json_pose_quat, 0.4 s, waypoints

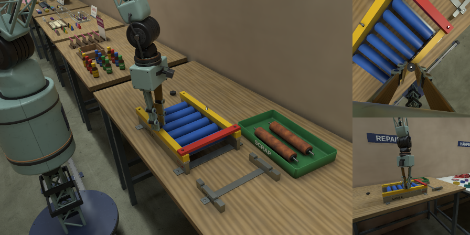R 421 -431 111, 0 0 -100, -83 -56 0, 28. Base. Camera 71 -1301 715, 37 76 -54, 86 -49 -10
{"arm": {"position": [0.421, -0.431, 0.111], "rotation": [0.001, 0.882, -0.472, 0.001], "gripper": 0.028}, "base": [0.000, 0.000, 0.000]}

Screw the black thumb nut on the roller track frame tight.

{"arm": {"rotation": [0.001, 0.687, -0.727, 0.001], "gripper": 0.000}}
